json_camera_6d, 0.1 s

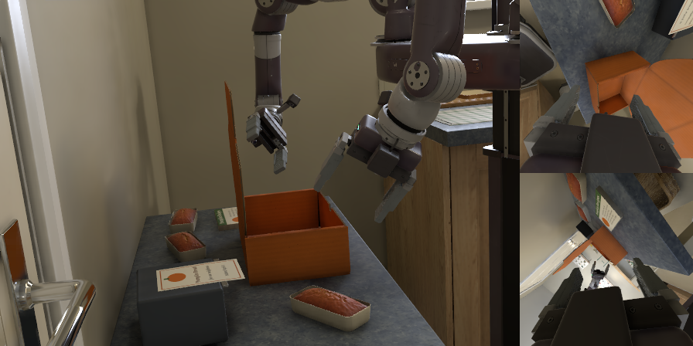R 15 -48 1436, -4 55 -83, 58 69 43, 94. L 139 35 965, -41 73 55, -89 -46 -6, 94. Base. Camera 398, -9 -97 -23
{"right": {"position": [0.015, -0.048, 1.436], "rotation": [-0.811, 0.470, 0.349, 0.584, 0.688, 0.431], "gripper": 0.094}, "left": {"position": [0.139, 0.035, 0.965], "rotation": [-0.204, 0.511, -0.835, -0.887, -0.458, -0.063], "gripper": 0.094}, "base": [0.000, 0.000, 0.000]}

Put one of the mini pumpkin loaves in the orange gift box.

{"right": {"position": [-0.007, -0.040, 1.426], "rotation": [-0.933, 0.298, 0.200, 0.358, 0.750, 0.556], "gripper": 0.078}, "left": {"position": [0.136, 0.045, 0.946], "rotation": [-0.446, 0.369, -0.815, -0.794, -0.583, 0.170], "gripper": 0.078}, "base": [0.000, 0.000, 0.000]}
